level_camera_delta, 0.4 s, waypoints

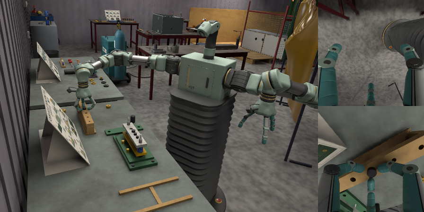R -411 682 1392, 0 100 0, 58 0 81, 34, tips 0 -25 132, 22 13 132, -21 13 132. L 476 525 961, 0 100 0, -82 0 58, 142, tips 0 82 147, 71 -41 147, -71 -41 147. Base. Camera 753, 3 41 91, 100 -7 0

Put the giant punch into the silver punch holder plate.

R499501499500500500491t500506500i496498500m504498500 L500500500 B500500500
